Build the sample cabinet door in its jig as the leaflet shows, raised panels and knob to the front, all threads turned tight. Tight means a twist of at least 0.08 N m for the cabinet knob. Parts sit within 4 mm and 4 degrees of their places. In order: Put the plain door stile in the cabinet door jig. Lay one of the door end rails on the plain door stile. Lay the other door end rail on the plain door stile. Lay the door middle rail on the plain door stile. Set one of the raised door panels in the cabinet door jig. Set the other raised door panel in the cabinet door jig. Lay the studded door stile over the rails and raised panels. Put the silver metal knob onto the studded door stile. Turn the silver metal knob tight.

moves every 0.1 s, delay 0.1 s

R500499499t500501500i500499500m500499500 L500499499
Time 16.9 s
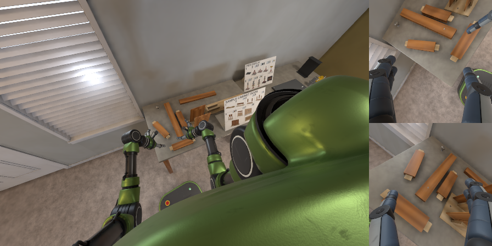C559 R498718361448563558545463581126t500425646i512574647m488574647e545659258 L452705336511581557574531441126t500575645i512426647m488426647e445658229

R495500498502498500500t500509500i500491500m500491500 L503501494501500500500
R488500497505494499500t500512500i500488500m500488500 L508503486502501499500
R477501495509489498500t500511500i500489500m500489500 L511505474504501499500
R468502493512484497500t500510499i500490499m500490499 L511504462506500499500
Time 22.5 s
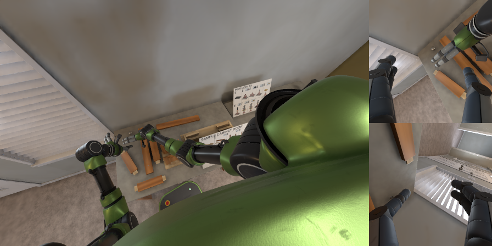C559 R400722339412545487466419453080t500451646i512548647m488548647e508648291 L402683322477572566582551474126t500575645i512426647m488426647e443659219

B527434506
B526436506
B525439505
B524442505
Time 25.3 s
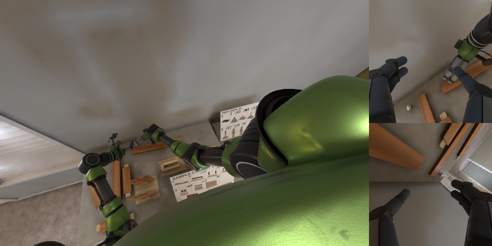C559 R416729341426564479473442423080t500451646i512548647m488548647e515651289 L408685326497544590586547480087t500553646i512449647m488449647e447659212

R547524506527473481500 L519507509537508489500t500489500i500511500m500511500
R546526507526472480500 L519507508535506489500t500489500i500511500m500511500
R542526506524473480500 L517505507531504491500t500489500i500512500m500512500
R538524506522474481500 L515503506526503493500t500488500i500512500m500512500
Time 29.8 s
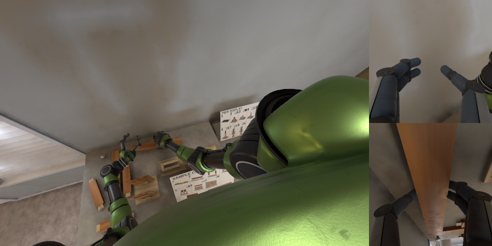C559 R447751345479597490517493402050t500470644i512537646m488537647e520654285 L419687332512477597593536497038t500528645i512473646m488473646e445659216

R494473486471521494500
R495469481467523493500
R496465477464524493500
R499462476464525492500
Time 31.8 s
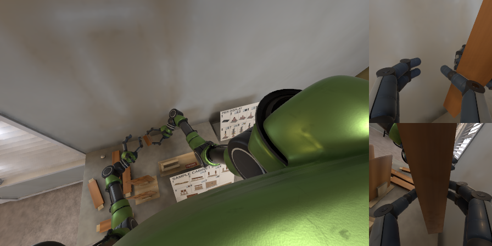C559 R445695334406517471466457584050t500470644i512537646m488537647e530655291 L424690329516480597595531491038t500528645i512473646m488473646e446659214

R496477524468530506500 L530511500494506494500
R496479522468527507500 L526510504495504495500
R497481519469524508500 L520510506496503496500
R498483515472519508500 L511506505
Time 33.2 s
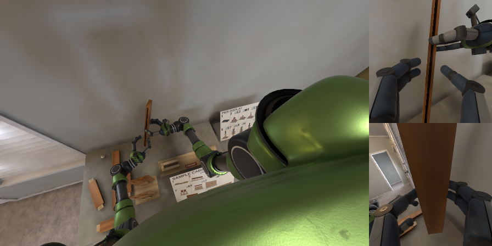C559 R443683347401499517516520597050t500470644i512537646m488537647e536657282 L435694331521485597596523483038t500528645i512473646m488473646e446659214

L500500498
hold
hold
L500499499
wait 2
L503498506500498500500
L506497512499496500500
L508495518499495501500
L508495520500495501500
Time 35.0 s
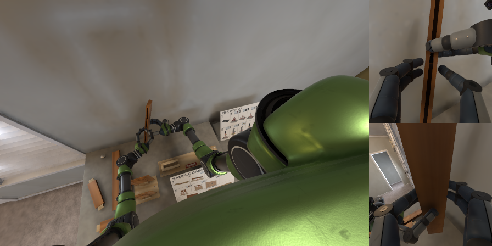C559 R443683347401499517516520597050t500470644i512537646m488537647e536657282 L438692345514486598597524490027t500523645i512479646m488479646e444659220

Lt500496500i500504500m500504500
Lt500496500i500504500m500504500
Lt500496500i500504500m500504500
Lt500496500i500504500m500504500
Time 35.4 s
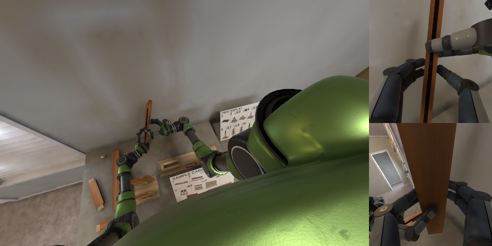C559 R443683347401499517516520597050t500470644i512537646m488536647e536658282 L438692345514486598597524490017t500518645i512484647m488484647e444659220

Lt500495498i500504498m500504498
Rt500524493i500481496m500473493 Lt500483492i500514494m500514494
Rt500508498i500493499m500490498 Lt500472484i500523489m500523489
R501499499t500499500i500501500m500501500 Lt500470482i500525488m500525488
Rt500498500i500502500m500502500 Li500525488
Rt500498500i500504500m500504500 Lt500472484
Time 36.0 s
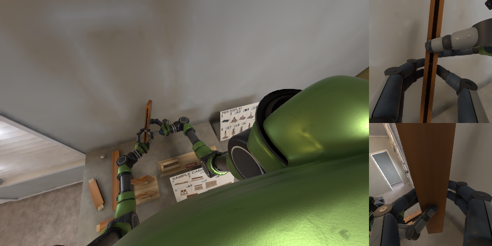C559 R443683347401499517516520597052t500468644i512537646m488537647e536658282 L438692345514486598597524490012t500515644i512485646m488485646e444659220

Rt500497500i500504500m500504500 Lm500526488
Rt500485500i500511500m500511500
Ri500508500m500507500
Rt500489501i500504501
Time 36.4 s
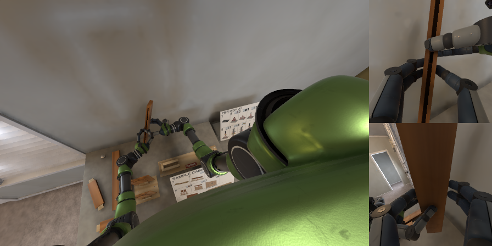C559 R443683347401499517516520597069t500459645i512545646m488545647e536658282 L438692345514486598597524490012t500514643i512485646m488485646e444659220

hold
Ri500499500
hold
R502500499
R509502498
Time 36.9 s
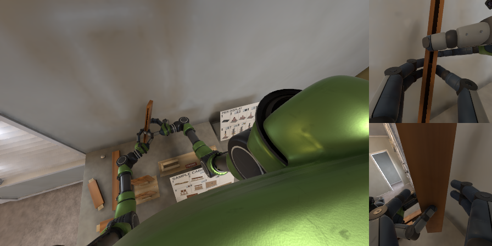C559 R443683347401499517516520597078t500451646i512547646m488547647e536658282 L438692345514486598597524489012t500514643i512485646m488485646e444659220

R518503498501500500500
R530503502502500501500
R539500509503501501500
R547495521504502501500
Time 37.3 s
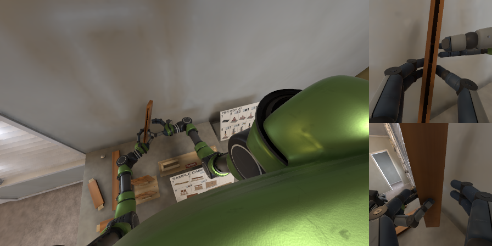C559 R450684348401498517516519597078t500451646i512547646m488547647e538658280 L438692345514486598597524489012t500514643i512485646m488485646e444659220

R553489531505504501500
R557482539506508501500
R560477541507511501500 L501500499
R562472539507514500500 L507504496497503502500
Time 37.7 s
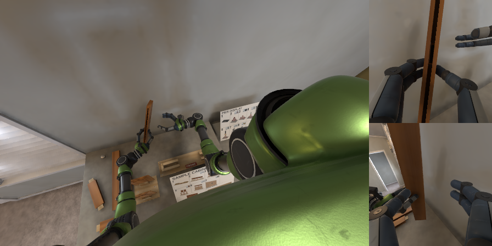C559 R468680359403496523522514597078t500451646i512547646m488547647e540658282 L438692345514486598597524489012t500514643i512485646m488485646e444659220

R564470536507516499500 L516509493492507504500
R566469532507517499500 L527516489487512507500
R568469528507517500500 L536521486482516510500
R569470525507517500500 L544527482477520513500
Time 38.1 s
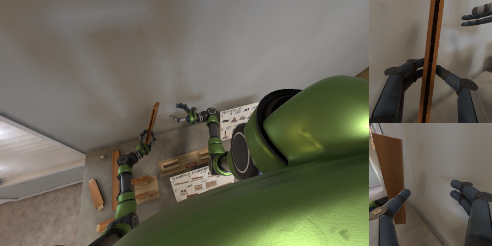C559 R493669373409494542542504591078t500451646i512547646m488547647e545658281 L446697342526500597593528475012t500514643i512485646m488485646e445659218

R570470524507517500500 L550531479472522515500
R570470524508518499500 L555534477469524517500
R569470523508518499500 L559535476467524519500t500473485i500526487m500526487
R567470520507518499500 L561535474467524521500
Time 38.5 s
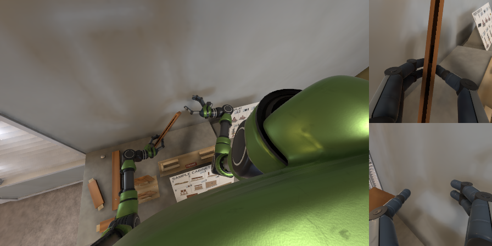C559 R517659382420490559559496580078t500451646i512547646m488547647e549658281 L465710335547539579575530441012t500514643i512485646m488485646e445659220

R563472517507517499500 L561534472467522523500
R555475513506515499500 L561532471468521524500
R547480509505512499500 L560531470469520525500
R536485505504509499500 L558531469472518523500
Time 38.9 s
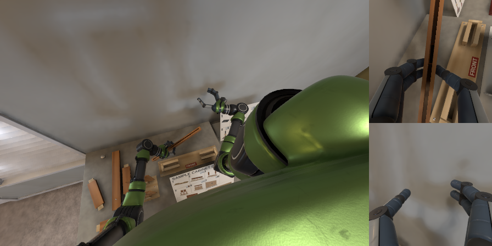C559 R538651388431487571573490568078t500451646i512547646m488547647e552657282 L486723324546577544550519415012t500514643i512485646m488485646e448658230

R527489502503507499500 L553531469476516520500
R515493500 L543530473483512515500
L532528478488509510500
L519525485493505506500
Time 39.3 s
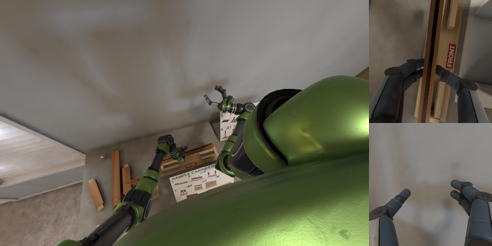C559 R545648389435485575576488563078t500451646i512547646m488547647e553657282 L501735314533593517533506406012t500514643i512485646m488485646e455654242

L510521491
L504513495
L501505498500501499500
hold
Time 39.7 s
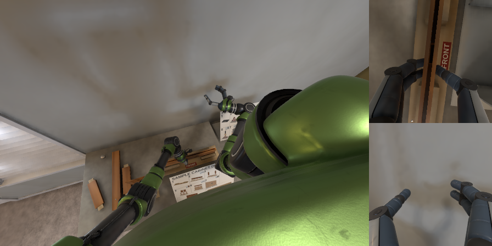C559 R545648389436485575576488563078t500451646i512547646m488547647e553657282 L504741312530594514531504405012t500514643i512485646m488485646e458652246

hold
L500499499500500500500
hold
hold
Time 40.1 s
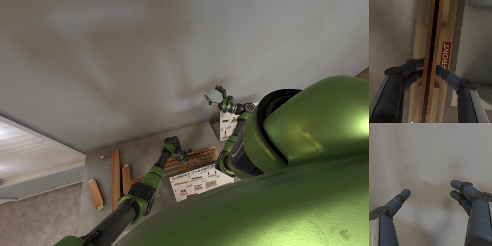C559 R545648389436485575576488563078t500451646i512547646m488547647e553657282 L504741312531594513530504405012t500514643i512485646m488485646e458652246

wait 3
R499498497 L499498498
hold
Lt500474486
hold
hold
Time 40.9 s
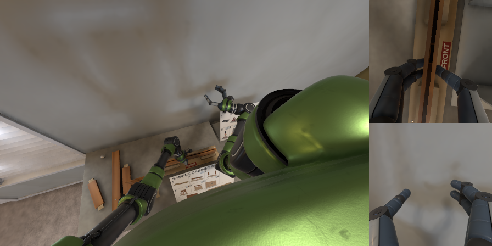C559 R545648389436485575576488563078t500451646i512547646m488547647e553657282 L504741312531594513530504405012t500514643i512485646m488485646e458652246

L500502498502500500500
L499505498503499500500
L499508497504499500500
L499508497504499500500
L500508497
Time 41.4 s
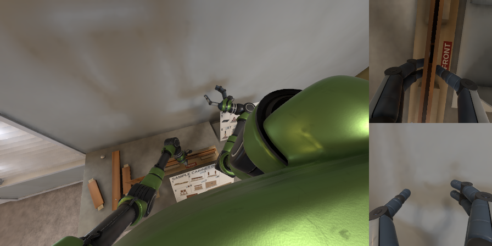C559 R545648389436485575576488563078t500451646i512547646m488547647e553657282 L504743312530594517531507405012t500514643i512485646m488485646e457653244

L500507498
L499506499
L499504499
L500503499
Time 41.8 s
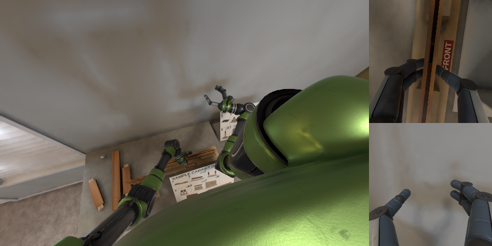C559 R545648389436485575576488563078t500451646i512547646m488547647e553657282 L504746312530594518531508405012t500514643i512485646m488485646e458653245

L501502499
L501503499
L500506499500500499500
L500510498
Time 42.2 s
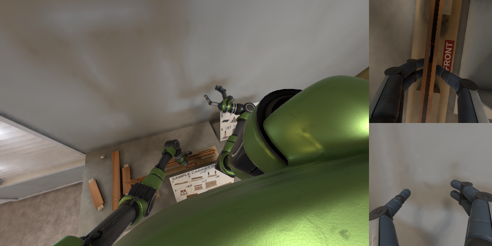C559 R545648389436485575576488563078t500451646i512547646m488547647e553657282 L505747312530594518531508405012t500514643i512485646m488485646e458652246

L499511499
L499511499501500499500t500474487i500527486m500527486
L499510499
L499508498
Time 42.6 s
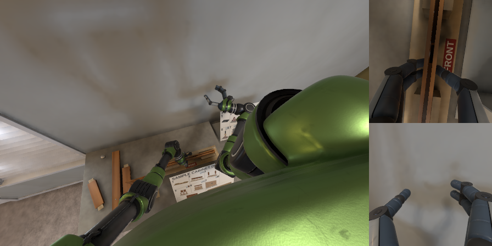C559 R545648389436485575576488563078t500451646i512547646m488547647e553657282 L504751312531593518531508405012t500514644i512485646m488485646e459651249

L499506499
hold
L500502498
hold
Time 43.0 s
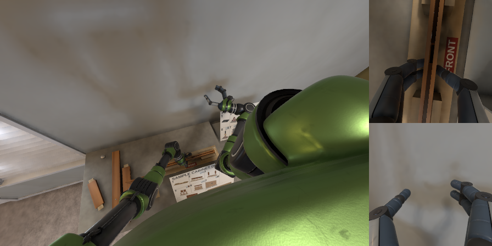C559 R545648389436485575576488563078t500451646i512547646m488547647e553657282 L504753312531593519531508405012t500515644i512485646m488486646e459650251

hold
Lt500480491i500521491m500520491
Lt500493497i500507497m500507497
L500501498t500501500i500499500m500499500
Lt500502500i500498500m500498500
Lt500503500i500497500m500497500
Lt500504500i500496500m500496500
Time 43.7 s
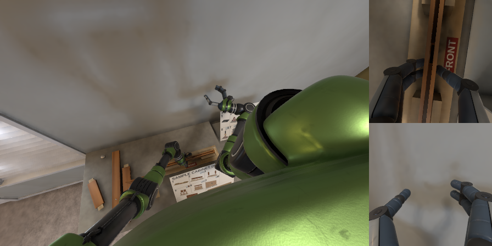C559 R545648389436485575576488563078t500451646i512547646m488547647e553657282 L504753312531593519531509405017t500517644i512483646m488483646e460650251

Lt500509501i500491500m500491500
hold
hold
Lm500498501
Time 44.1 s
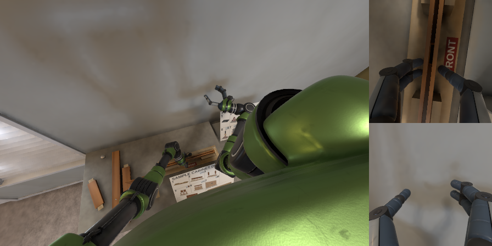C559 R545648389436485575576488563078t500451646i512547646m488547647e553657282 L504753312531593519531509405033t500525645i512475646m488475646e459650251

L499498499
L499493499
L499485499
L497476499
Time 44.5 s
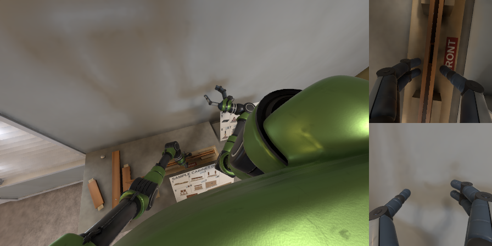C559 R545648389436485575576488563078t500451646i512547646m488547647e553657282 L504753312531593519531508405035t500526645i512474646m488474647e459650250

L493469498t500505501i500496501m500495500
L480468497499501500500t500514501i500487501m500487500
L465469496498503501500t500521500i500479500m500479499
L447474495498504501500t500518500m500482500
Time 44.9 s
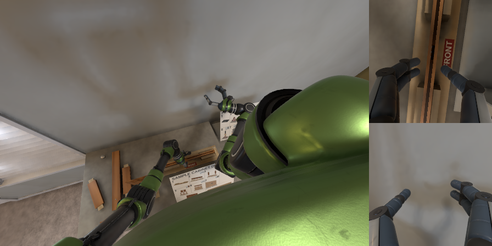C559 R544648389436485575576488563078t500451646i512547646m488547647e553657282 L500742312531593518531508405050t500535646i512467647m488467647e455654241

L434479493499504502500
L425485491500503503500m500495500
L421489490502503503500i500498500
L419493490504502504500
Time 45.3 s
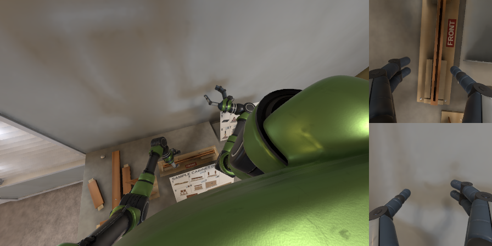C559 R545648389436485575576488563078t500451646i512547646m488547647e553657282 L482736310531594516527507404078t500549646i512453646m488453647e450656236

L419497490506501504500
L419501490507501504500
L419504491507501504500
L419506489506501504500
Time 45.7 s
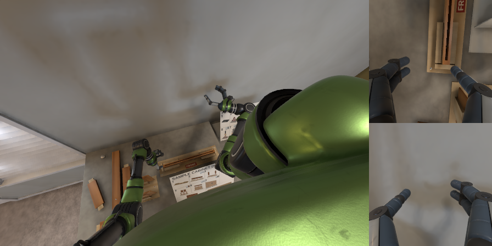C559 R545648389436485575576488563078t500451646i512547646m488547647e553657282 L454734307528594521524514404080t500549646i512452646m488452647e445658229

L419508487505501504500
L420509481
L422509475501500502500
L426508466499499500500
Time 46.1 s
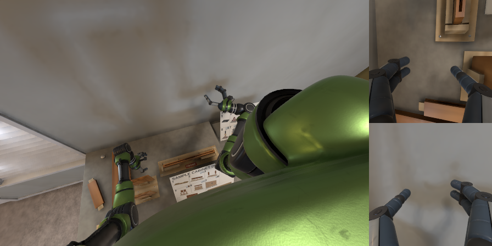C559 R545648389436485575576488563078t500451646i512547646m488547647e553657282 L427737303525593527523521405080t500549646i512452646m488452647e440658228

L432508458497499498500
L440507448496498497500
L449507439495498497500
L460508431495498498500
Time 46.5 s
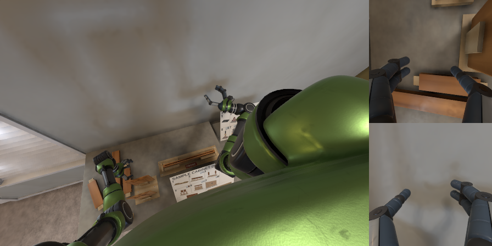C559 R545648389436485575576488563078t500451646i512547646m488547647e553657282 L401739288528593525525518405080t500549646i512452647m488452647e433657227

L470509425495498499500
L480509422495498501500
L487509419495498502500
L493509419494499503500
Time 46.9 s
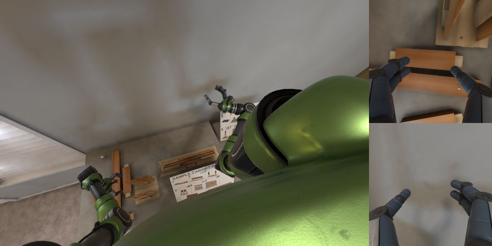C559 R545648389436485575576488563078t500451646i512547646m488547647e553657282 L391742266529593521527513405080t500549646i512452647m488452647e435658222

L496509419494499504500
L498509423493500504500
L500507427492500504500
L501506437492500503500
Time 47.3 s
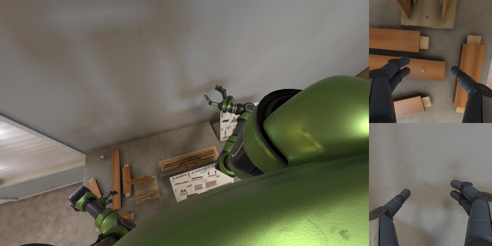C559 R545648389436485575576488563078t500451646i512547646m488547647e553657282 L389745239525595516529509405080t500549646i512452647m488452647e443659214

L502505446493500503500
L502504458494500502500
L502502469
L501501481497500501500
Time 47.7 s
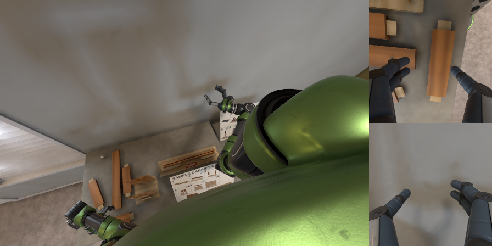C559 R545648389436485575576488563078t500451646i512547646m488547647e553657282 L389747218522597509529502404080t500549646i512452647m488452647e449659212

hold
hold
hold
hold
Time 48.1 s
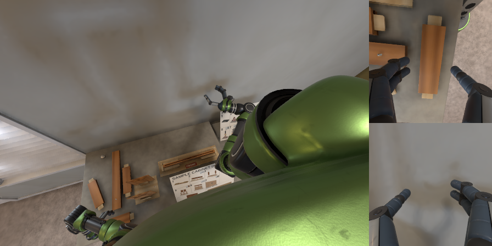C559 R545648389436485575576488563078t500451646i512547646m488547647e553657282 L389747215521598507529500404080t500549646i512452647m488452647e450659212

hold
hold
L501501499
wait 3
L500507499
